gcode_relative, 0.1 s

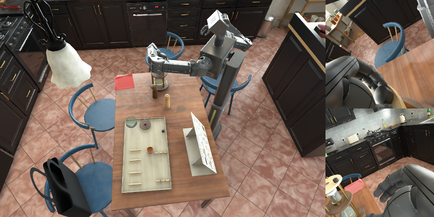R 301 -343 448, 8 86 -50, 100 -9 0, 27, tips 13 20 105, 18 59 106, 3 59 106, -11 60 102, -23 61 92. L 460 103 345, 1 1 -100, 53 85 1, 23, tips 11 -21 104, 20 -57 105, 5 -56 105, -8 -36 48, -19 -35 43. Base. Camera -268 1220 1516, 32 -49 -81, -84 -55 0

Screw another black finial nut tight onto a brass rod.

T1 G91 G1 X-0.2 Y0.4 Z0.2
T2 G91 G1 X0.0 Y0.0 Z0.0 A0.2 B-0.2 C10.9 S29.3
T2 M100 (middle) 0.0 -1.4 0.1
